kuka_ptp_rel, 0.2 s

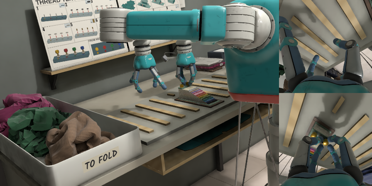R joints 81 36 -76 100 84 -86 -167, 431 -84 83, 1 -1 -100, -39 -92 0, 20, tips 0 -17 123, 17 0 123, 0 17 123, -17 0 123. L joints 90 48 -83 100 -84 79 -33, 462 148 125, 0 -1 -100, -21 -98 1, 57, tips 0 35 124, 97 0 108, 0 -36 123, -95 0 110. Torso joints 416. Base. Camera -318 1101 456, 63 -73 -27, -77 -62 -13

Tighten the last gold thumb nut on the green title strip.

R: GRIP(20.1)
L: GRIP(57.7)
